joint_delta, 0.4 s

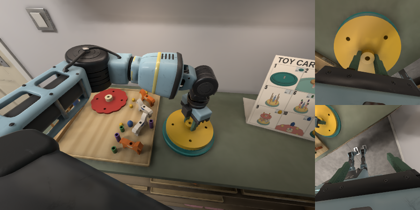R joints 143 55 -68 124 -48 115 -98, 300 -246 364, 0 0 -100, 0 -100 0, 110. L joints 116 15 -99 87 92 -82 28, 510 29 63, 0 0 -100, -69 -72 0, 36. Torso joints 427. Base. Head 23 46. Camera 177 31 488, 64 27 -72, 39 -92 0

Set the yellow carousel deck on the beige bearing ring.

L500500501501500499500514
